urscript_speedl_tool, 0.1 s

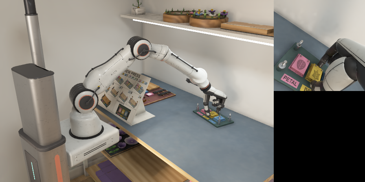R 461 764 1486, 5 100 -7, 90 -1 43, 28, tips 21 33 176, 21 100 178, 9 64 89, -14 61 80, -31 60 72. Base. Camera 799, 0 38 92, 100 1 0

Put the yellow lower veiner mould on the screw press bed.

speedl(in_tool([0.000, 0.000, 0.000, 0.00, 0.00, 0.00]), a=5)
rq_move(232)
set_thumb([-0.003, -0.025, 0.005])
set_index([-0.001, 0.030, 0.008])
set_middle([0.000, 0.000, 0.000])
set_ring([0.000, 0.000, 0.000])
set_little([0.000, 0.000, 0.000])
set_base([0.000, 0.000, 0.00])
